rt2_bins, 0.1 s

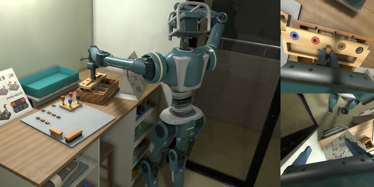R 330 -172 472, 0 1 -100, -34 94 0, 110. L 596 346 146, -1 0 -100, 65 -76 -1, 13. Base. Camera -1042 1043 869, 74 -51 -43, -54 -84 7

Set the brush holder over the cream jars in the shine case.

0 128 128 128 128 128 128 0 131 126 125 128 128 129 255 128 128 128
